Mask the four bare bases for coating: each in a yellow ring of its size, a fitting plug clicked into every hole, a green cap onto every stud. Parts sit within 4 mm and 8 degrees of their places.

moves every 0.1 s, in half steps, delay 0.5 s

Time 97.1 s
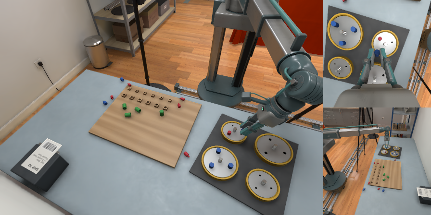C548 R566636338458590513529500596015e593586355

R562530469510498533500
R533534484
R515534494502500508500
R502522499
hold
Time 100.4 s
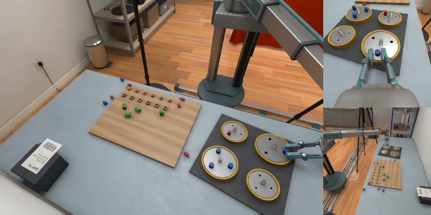C548 R598648322416550523527500596020e643617333

R482458501498504492500
R459456502494508481500
R424462504488516468500
R399472505485520456500
R383482505481524449500
R377488507476526447500
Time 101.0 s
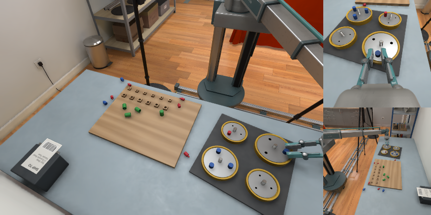C548 R598646322417550523527500596020e643615333

R375492508474526447500
R375494508472526448500
R375496508471526450500
R375496508469526451500
R376498510466524454500
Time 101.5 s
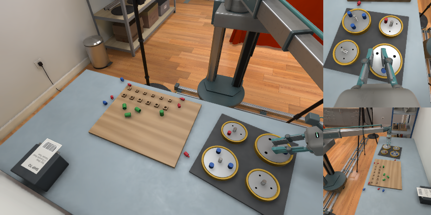C548 R582638323435571527538500592020e619597332

R374500512464526454500
R374502512462526455500
R376506512460526458500
R380518510461524459500
R388530510462522463500
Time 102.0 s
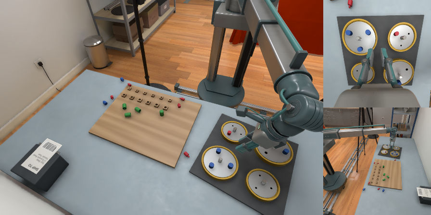C548 R554637324474595518556500583020e574584338

R411544508469518472500
R435552507475514480500
R464550504
R484540503493504496500
R496524501
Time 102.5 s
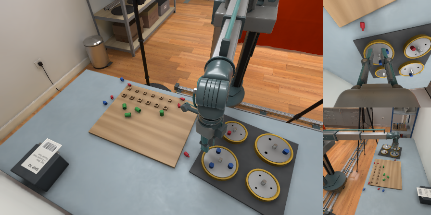C548 R526638327508599491572500570020e531583355

hold
R500502500
hold
hold
R499508498
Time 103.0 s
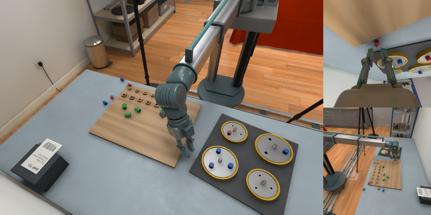C548 R512648328521594473578500563020e512594365

R501516498
R501522498
R501520498
R500516500
R500512500
hold
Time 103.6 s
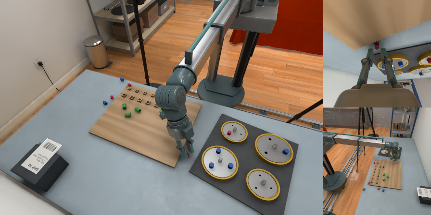C548 R512650328521594473578500562020e512596365

hold
hold
R500502500500500500480
hold
hold
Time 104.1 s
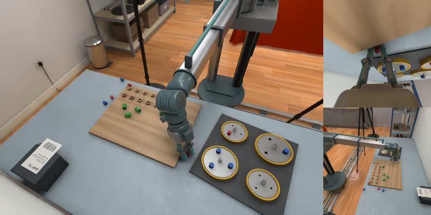C548 R512654328521594473578500562020e512599365

hold
hold
hold
R500496500
R500486500
R495472506
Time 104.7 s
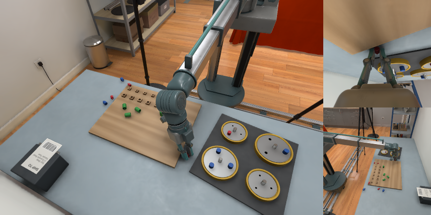C548 R512654328521594473578500562012e512600365

R490462515
R479464533
R469472551
R465486558
R466502554
